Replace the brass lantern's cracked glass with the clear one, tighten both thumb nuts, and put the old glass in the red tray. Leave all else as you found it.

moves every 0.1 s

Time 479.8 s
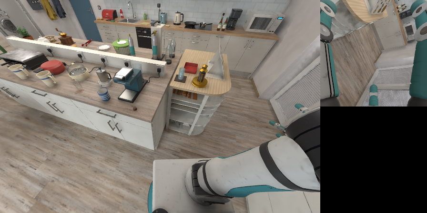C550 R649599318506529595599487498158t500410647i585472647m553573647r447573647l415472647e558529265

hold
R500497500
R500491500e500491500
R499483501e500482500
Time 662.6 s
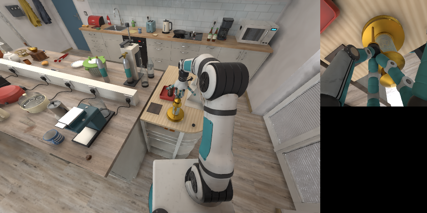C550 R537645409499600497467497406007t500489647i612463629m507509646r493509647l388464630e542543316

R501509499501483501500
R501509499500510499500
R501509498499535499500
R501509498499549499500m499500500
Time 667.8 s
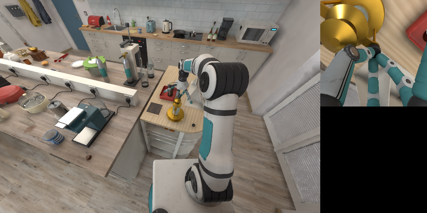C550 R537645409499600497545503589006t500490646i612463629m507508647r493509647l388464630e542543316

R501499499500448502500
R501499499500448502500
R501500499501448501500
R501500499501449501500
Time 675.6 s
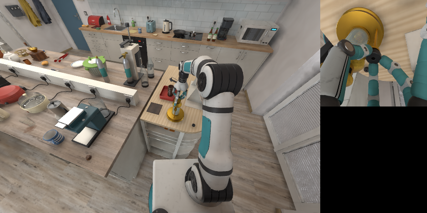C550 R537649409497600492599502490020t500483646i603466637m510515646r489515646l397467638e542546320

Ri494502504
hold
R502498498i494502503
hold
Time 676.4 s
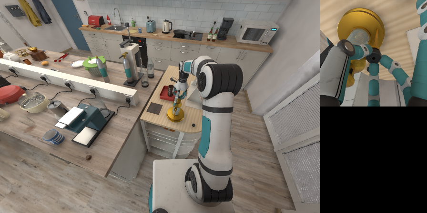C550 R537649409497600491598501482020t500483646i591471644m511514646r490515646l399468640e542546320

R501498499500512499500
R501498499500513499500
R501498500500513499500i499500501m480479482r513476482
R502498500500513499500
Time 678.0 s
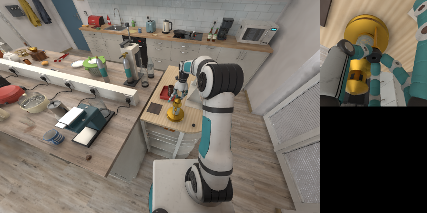C550 R537649409497600492577497437020t500483646i589471645m514513646r493517646l404469642e543546320

Rl502501501
R502498500m500501500l504502502
Rt500500499r500500499l503501502
R501499499t500498499i504499498m501503499r498502499l499499500
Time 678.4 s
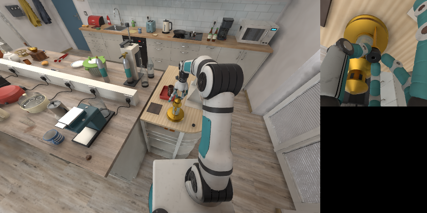C550 R537649409497600492577497437024t500480646i589471645m515514646r491518647l407470644e542546320

Rt500493500i511497494m503506500r494505500l492497495
Rt500492500i513496492m502507500r492505500l490496493
Rt500495501i513496492r494503501l487495490
Ri512496491r497500500l490496492
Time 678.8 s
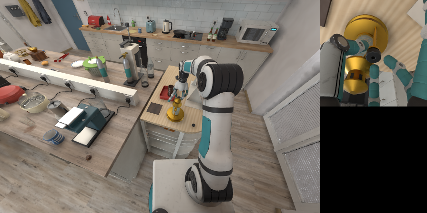C550 R537649409497600492577497436036t500473646i599468640m517519646r486522646l401468641e542546320

Ri510497493m499501500
Ri508497493r500499500l496499497
Rm499501500l496499496
Ri502499498
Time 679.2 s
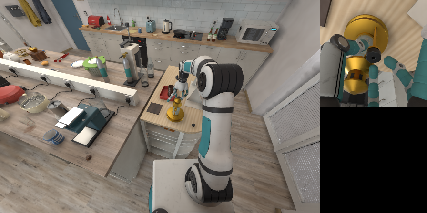C550 R537649409497600492577497437038t500473647i610464632m516521646r484522646l394465635e542546320

hold
Ri502499498l495499496
Ri503499497
R501500499l496499497
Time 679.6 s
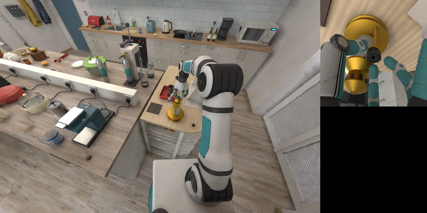C550 R537649409497600492577497437038t500473647i610464631m515522646r484522646l392465634e542546320

Rl496498496
Rl497499497
Rl497499497
hold
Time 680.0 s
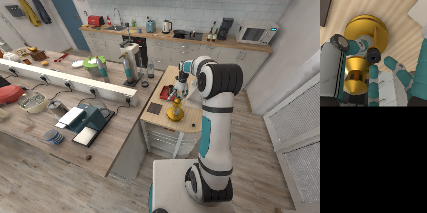C550 R537649409497600492577497437038t500473647i611464631m515522646r484522646l389464631e542546320

R501492499
R501481499
R501473498502500500500t500497500m502502500r498502500
R501471497506498499500
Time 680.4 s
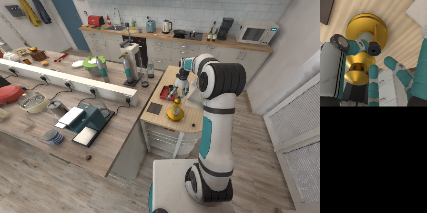C550 R537642409497600493577498436038t500473647i611464631m516522646r484522646l387464629e542544317

R504473493510497498500r498502500
R508479487514496498500
R513485480517495497500
R518490474518495497500
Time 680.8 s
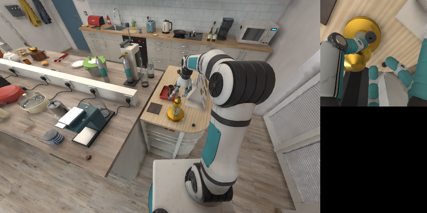C550 R539634406500600510580506441043t500470647i611464631m517524646r482524646l387464629e543535301

R520495471517495497500
R519500472517494497500
R518505473515494497500
R519509472511495498500
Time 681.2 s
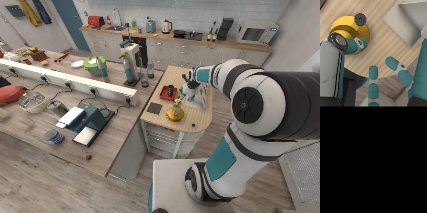C550 R548633394502593538586517452043t500470647i611464631m517524646r482524646l387464629e545528280

R521516471504495499500
R524525469494495499500
R524532470488496499500
R522536472487496500500
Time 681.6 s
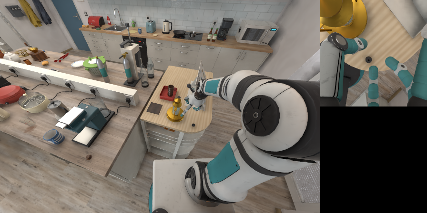C550 R557644381501594534590514458043t500470647i611464631m517524646r482524646l387464629e546528276

R520539474488496500500
R518542476487495499500
R515543481487495499500
R511544486487495499500
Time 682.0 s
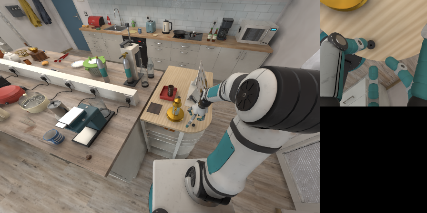C550 R565662370500599515593506463043t500470647i611464631m517524646r482524646l387464629e549530288

R508540491488496499500
R504532496490497500500
R501520498494498500500
hold
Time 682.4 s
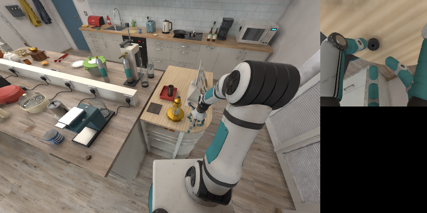C550 R567677367499600500594501467043t500470647i611464631m517524646r482524646l387464629e553536303

R500500498
R501499499500500500500
hold
hold
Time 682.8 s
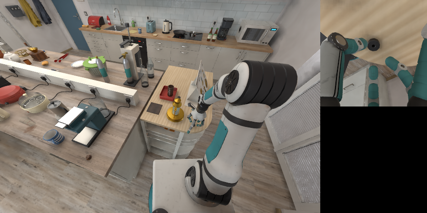C550 R567677367500600500595500467043t500470647i611464631m517524646r482524646l387464629e553536303

R500499499
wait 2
R500499499
hold
R500499499
hold
R500500499
R500507499
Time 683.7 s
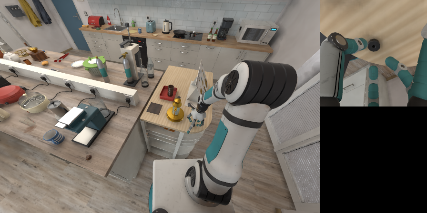C550 R567677367500600500594500467043t500470647i611464631m517524646r482524646l387464629e553536303

R501514499
R501516499
R501515499
R501514499
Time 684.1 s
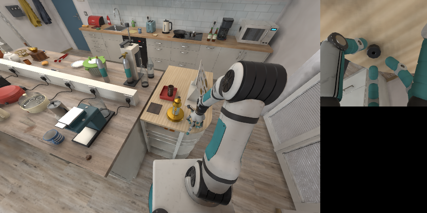C550 R567684367500600500594500467043t500470647i611464631m517524646r482524646l387464629e554539308

R500512499
R500507499
hold
hold
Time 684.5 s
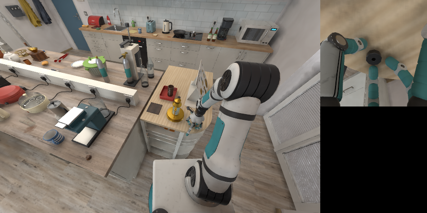C550 R567687367500600500594500467043t500470647i611464631m517524646r482524646l387464629e554540311

Rt500502500m499499500r501499500
Rt500506500m498497500r503496500
hold
Rt500506500m498497500r503496500
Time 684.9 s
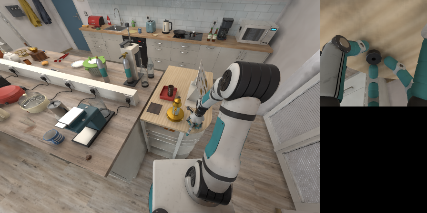C550 R567687367500600500594500467036t500475647i611464631m516522646r484521647l387464629e554540311

Rt500506500m497496500r503496500
Rt500506500r503496500
Rt500506500m497496500r503496500
Rt500506500m497496500r503496500
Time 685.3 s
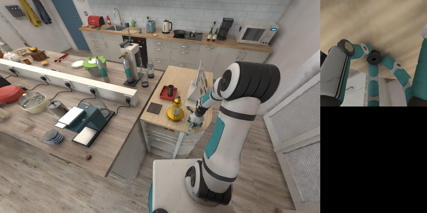C550 R567687367500600500594500467025t500482647i611464631m513518646r487517647l387464629e554540311

Rt500506500m497496500r503496500
Rt500502499m500499500r501499499
Rt500505497i501500499m498497498r503497498l501500501
Rt500507495i497501502m497496497r504495496l506502505
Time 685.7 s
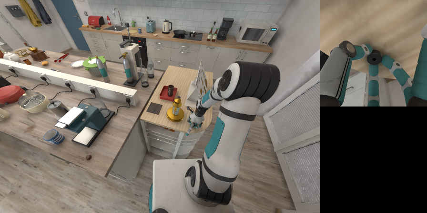C550 R567687367500600500594500467023t500483647i611464631m513517647r488517647l388464630e554540311

Rt500507496i495502505
Ri494502505m496495498r504494497l506502505
Ri496501503l506502505
Ri497501502l506502505
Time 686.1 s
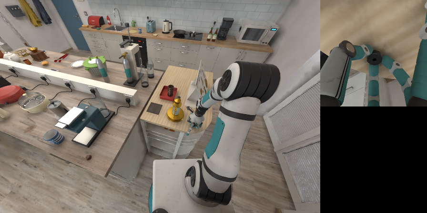C550 R567687367500600500594500467023t500484647i604466637m512517647r488517647l395466636e554540311

Ri497501502l506502504
R500497499i496501503l506502504
R499486499504498499500i496501503m496495497l505501503
R497472499508497499500r503494497l506502503
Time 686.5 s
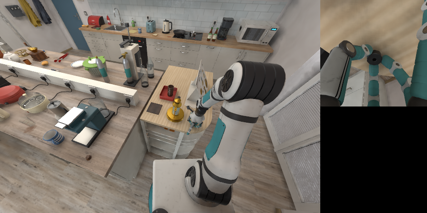C550 R566683367501600504595501469022t500483647i600467640m512517647r488517647l402468640e554539308

R492460500512496499500i499500500
R486454503514495499500
R480452504513495498500
R478452506512496498500i497501502l501500501
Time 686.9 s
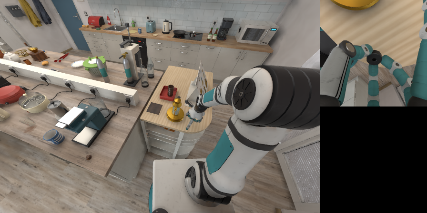C550 R560666369502598522597504475022t500483647i599467640m512517647r488516647l406470642e548530287

R476453507511496499500
R475454507511495499500i496502503
R472456508513495499500
R470460508512495499500i499500500
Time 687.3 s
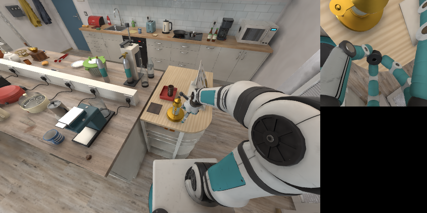C550 R547643374502591541599505484022t500483647i595469643m512517647r488516647l407469643e544527267

R472469509502494500500
R475478510491494500500
R475485512484494500500i499501501
R473489512482493499500
